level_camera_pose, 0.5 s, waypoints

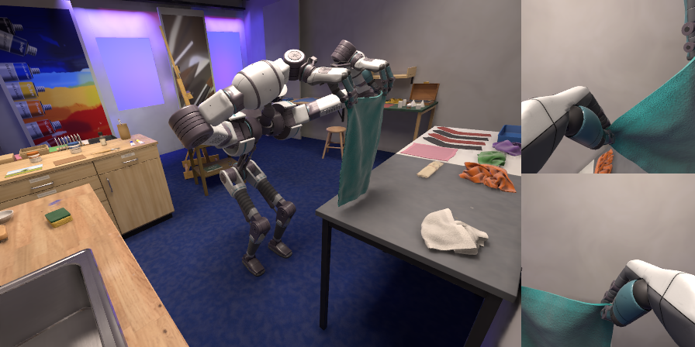R 316 139 895, 56 83 -2, 48 -35 -80, 0, tips 21 45 154, 30 65 156, 4 60 155. L 503 138 1052, 37 91 -18, -55 37 75, 0, tips 21 -48 155, 25 -66 155, 6 -62 155. Base. Camera 1407, -3 41 91, 100 8 0
R579535474556583498548465420000t500500500i500500500m500500500 L626535513537591482445537575000t500500500i500500500m500500500 B500500500

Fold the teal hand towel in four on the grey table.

R580535474556583498548465420000t504534486i499477490m502491495 L626535513536591482445537575000t504465485i504522490m501511494 B493481500
